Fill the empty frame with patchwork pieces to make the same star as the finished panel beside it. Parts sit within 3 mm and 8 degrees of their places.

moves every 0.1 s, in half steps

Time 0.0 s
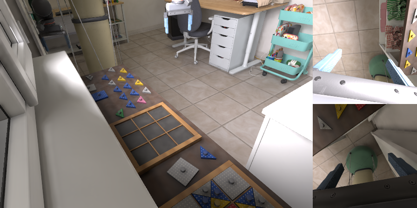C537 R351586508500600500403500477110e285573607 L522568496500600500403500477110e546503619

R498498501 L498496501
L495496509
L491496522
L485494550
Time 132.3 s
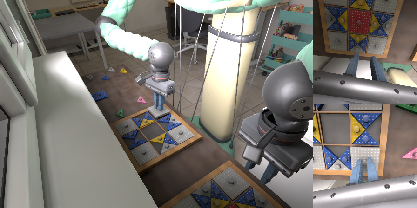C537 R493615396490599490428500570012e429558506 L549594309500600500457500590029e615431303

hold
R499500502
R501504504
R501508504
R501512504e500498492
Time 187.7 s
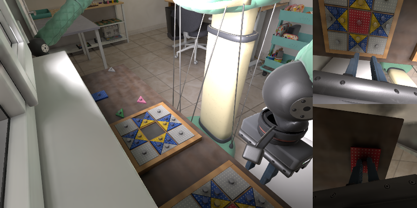C537 R354621462500600500422500562012e401519570 L549594309500600500457500590029e615431303

hold
hold
R501484502
R503470503
R514454510e491478508
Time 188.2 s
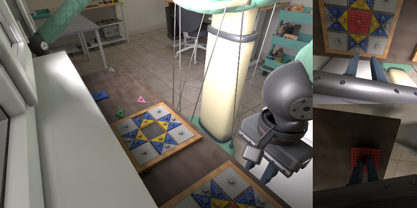C537 R355618462500600500422500562011e401518571 L549594309500600500457500590029e615431303

R531448522
R558450538
R583460550
R604478556
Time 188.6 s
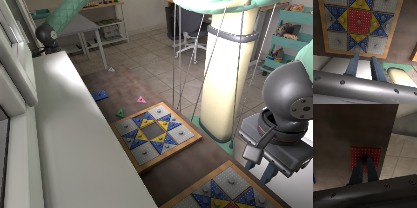C537 R366609469499600500422500562011e403512583 L549594309500600500457500590029e614431303

R616492551e523498557
R624500530501502498500e517504534
R626500506e511512512
R621500471e502526480
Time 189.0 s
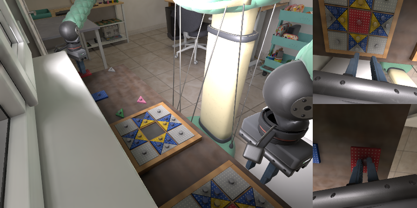C537 R394608474500600500422500563011e407512593 L549594309500600500457500590029e615431303

R616500445e495536453
R606498423e488544428
R598498416e488546415
R593498411500502500500e490548405
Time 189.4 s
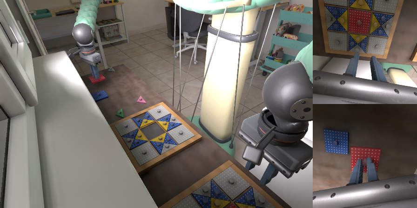C537 R416609457500600500422500563011e406521581 L549594309500600500457500590029e615431303

R592498406e493548396
R591498404e495548388
R587498405e500546387
R585496404498502499500e505542385
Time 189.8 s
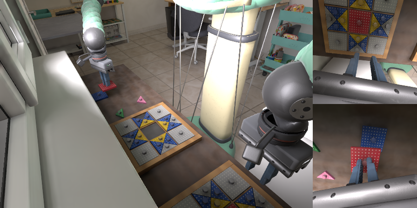C537 R434609436500600500423500564011e405530560 L549594309500600500457500590029e614431303

R588496401
R585498402
R585498402
R585496404e526532376
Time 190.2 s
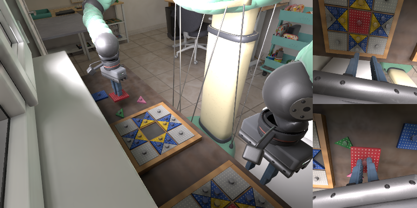C537 R452609415500600500424500564011e408539536 L549594309500600500457500590029e615431303

R583496403e531526374
R583496402500502500500e539526374
R585498402e547526376
R585500402e553524378
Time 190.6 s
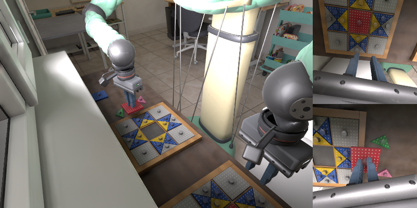C537 R469609393500600501424499565011e415545510 L549594309500600500457500590029e615431303

R583504402498500499500e558522382
R580508407e560518388
R570510417e560514401
R551510440e548510429
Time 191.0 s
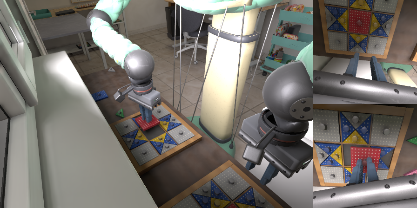C537 R483611376500600501424500565011e426548489 L549594309500600500457500590029e614431303

R534510462e535508452
R515506486
R504502499
hold
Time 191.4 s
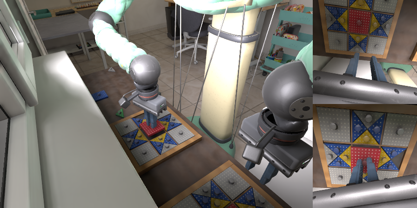C537 R487613370500600500424500565011e430549483 L549594309500600500457500590029e614431303

R501498502500502500500
R502498501
hold
R501500502
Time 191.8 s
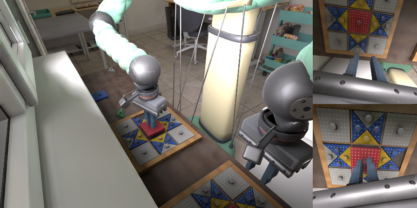C537 R487613370500600500425500566011e431550483 L549594309500600500457500590029e615431303

R501508504
R501516504
R501518504
R499516502
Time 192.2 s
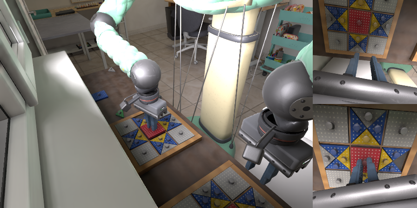C537 R487617371500600500425500566011e432551484 L549594309500600500457500590029e615431303

R499512502
R502508501
R501502502
hold
hold
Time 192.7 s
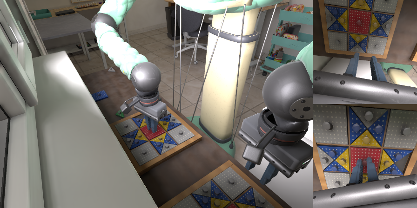C537 R487619370500600500425500566011e432552484 L549594309500600500457500590029e615431303

R501498502500500500510
R501498502500500500508
hold
hold
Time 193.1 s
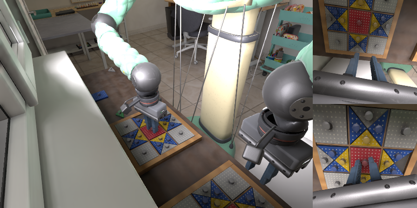C537 R487619370500600500425500566019e432552484 L549594309500600500457500590029e615431303

hold
R499494502
R499490502
R501484502
R497474510
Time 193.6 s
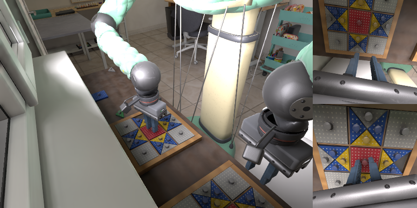C537 R487617370500600500425500566019e432551484 L549594309500600500457500590029e615431303

R491464522499502502500
R479462544499508502509e473488529
R466464573500512500500e462492558
R453472595501516498500e457496583
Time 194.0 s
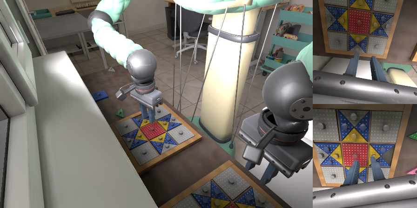C537 R484611377499600500427500569028e426550492 L549594309500600500457500590029e614431303

R447480609500518500500e458500600
R448486612500520500500e463500606
R447490618500520500500e467498613
R446490611500520500500e472494610
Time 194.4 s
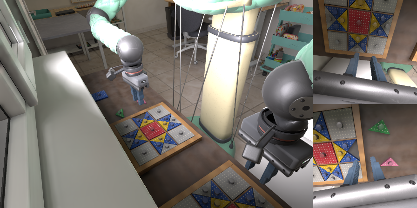C537 R472607402500600499438500579028e417549516 L549594309500600500457500590029e615431303

R444490613502520501500e475488614
R443492615502520501500e480484619
R445494615500518500500e485482621
R448496614501518498500e490478620
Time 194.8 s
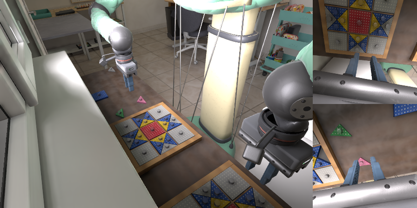C537 R460606426500600499450500587028e413546543 L549594309500600500457500590029e615431303

R448498614501520498500e495474617
R446498611500520500500e499470616
R443502615502520501500e504466620
R445502615502520501500e509460619
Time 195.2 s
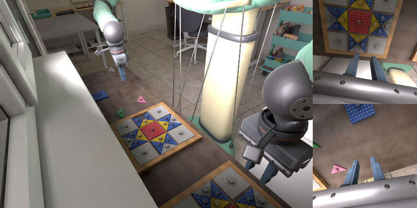C537 R451606447500600500462500592028e413540571 L549594309500600500457500590029e614431303

R446502613500520500500e514456617
R446504613500520500500e518454616
R446506611500518500500e522450609
R446510613500518500500e527448606
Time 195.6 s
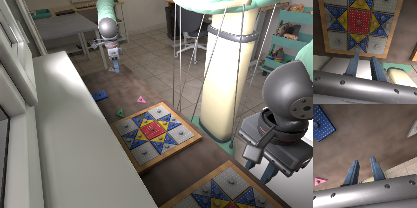C537 R438607473500600500477500597028e418529596 L549594309500600500457500590029e615431303

R445516615500520500500e533446601
R448520612500520500500e534448591
R449526608502518501500e533450580
R453528595502516501500e529460565
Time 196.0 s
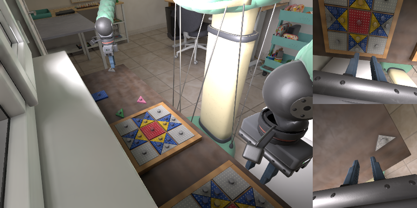C537 R428611494500600500489500599028e425518617 L549594309500600500457500590029e615431303

R464524573500512500500e522470544
R481516542500506500500
R491510522
R496504507499502502500
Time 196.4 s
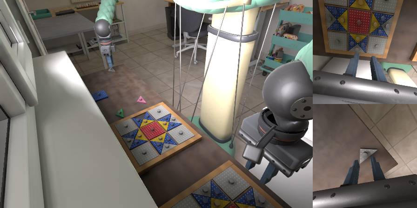C537 R422616508500600500497500600028e429513624 L549594309500600500457500590029e615432303

hold
hold
R501498502
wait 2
R497498503
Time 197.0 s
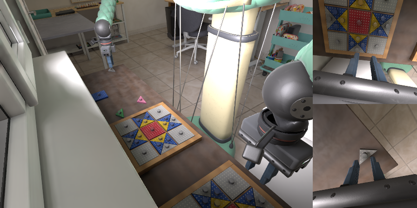C537 R422616508500600500497500600028e430513624 L549594309500600500457500590029e615431303

R493500504
R488504505
R491510503
R495520503
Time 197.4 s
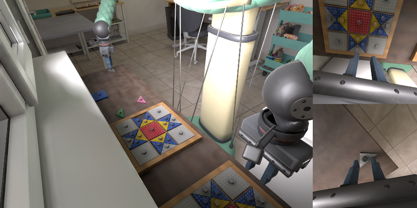C537 R419618508500600500497500600028e429513624 L549594309500600500457500590029e615431303

R499524504
R501520504
R501510502
hold
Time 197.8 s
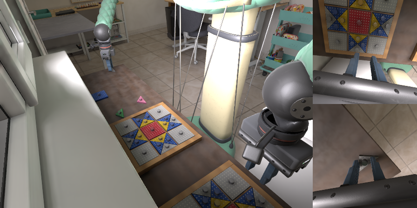C537 R419621508500600500497500600028e430515623 L549594309500600500457500590029e615431303

hold
R501498502500500500471
hold
hold
hold
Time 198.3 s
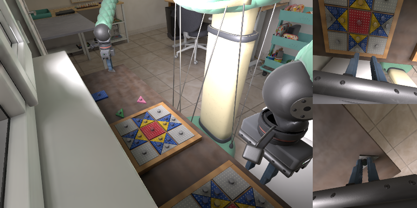C537 R419621508500600500497500600012e430515623 L549594309500600500457500590029e615431303

hold
hold
R501486502
R502470499
R508454488500494500500
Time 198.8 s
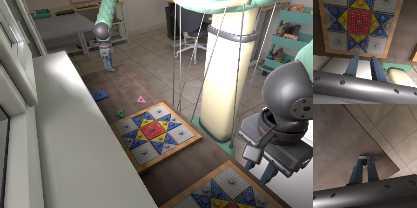C537 R419619508500600500497500600012e430514624 L549594309500600500457500590029e615431303

R517444472500486500500
R530444442500476500500e468510459
R542454414500466500500e458530431
R554468393501458498500e451548404
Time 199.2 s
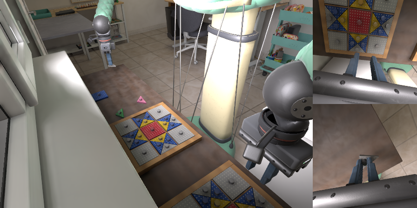C537 R425608496500600500481500598012e424516616 L549594309500600500457500590029e615432303

R557480385501454498500e453556390
R560488382500452500500e455556378
R560490382498454499500e458550373
R559492384498454499500e462546368
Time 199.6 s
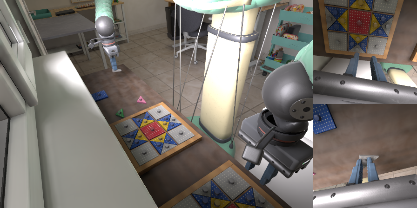C537 R437605471500600500449500586012e415527593 L549594309500600500457500590029e615431303

R559494386498454499500e468542361
R559494386500454500500e473536359
R560496382499454502500e476530353
R560500382499454502500e483526351
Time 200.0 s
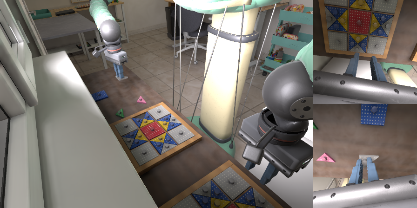C537 R449605446500600500424500564012e408535564 L549594309500600500457500590029e615431303

R560500382498452499500e490520351
R559502386498452499500e499514356
R559504384498454499500e506510354
R559508386500454500500e514508354
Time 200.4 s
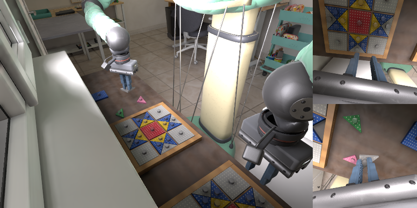C537 R461606420500600500406500534012e407538534 L549594309500600500457500590029e614431303

R559514384500454500500e520506354
R558520390498456499500e527502364
R550520402498462499500
R537518432498472499500
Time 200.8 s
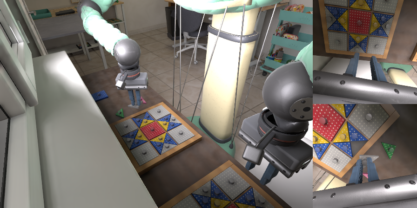C537 R472610396500600501400500503012e412539506 L549594308500600500457500590029e615431303

R523514459498482499500
R509508482
hold
R501500504
